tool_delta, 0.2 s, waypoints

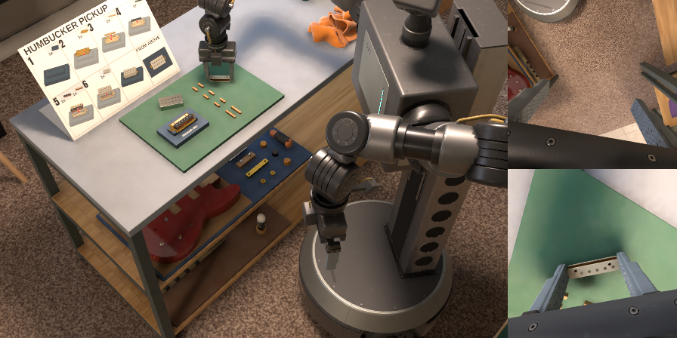R -142 1273 1419, 0 100 0, 100 0 -6, 65. L 114 1007 635, 0 100 0, 13 0 -99, 110. Camera 1301, -2 78 63, 100 3 0

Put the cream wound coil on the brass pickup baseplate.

R497498486500500498494 L500500500
